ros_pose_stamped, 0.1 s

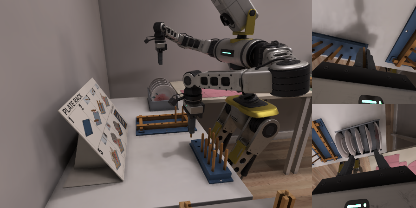R 381 -330 282, 0 0 -100, -9 -100 0, 58. L 373 229 83, 0 0 -100, -8 -100 0, 8. Base. Camera 626 855 447, -16 -92 -35, -98 19 -3
right_pose: {position: {x: 0.3808, y: -0.3299, z: 0.2818}, orientation: {x: -0.999, y: 0.044, z: -0.001, w: 0.000}}
right_gripper: {position: 0.0584}
left_pose: {position: {x: 0.3733, y: 0.2295, z: 0.0827}, orientation: {x: -0.999, y: 0.041, z: 0.000, w: 0.000}}
left_gripper: {position: 0.0080}
base: {forward: 0.0000, left: 0.0000, turn_left: 0.000}

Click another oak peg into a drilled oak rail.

right_pose: {position: {x: 0.3807, y: -0.3299, z: 0.2820}, orientation: {x: -0.999, y: 0.044, z: -0.001, w: 0.001}}
left_pose: {position: {x: 0.3906, y: 0.1754, z: 0.0837}, orientation: {x: -0.999, y: 0.040, z: 0.000, w: -0.001}}
left_gripper: {position: 0.0000}
base: {forward: 0.0001, left: 0.0000, turn_left: 0.000}
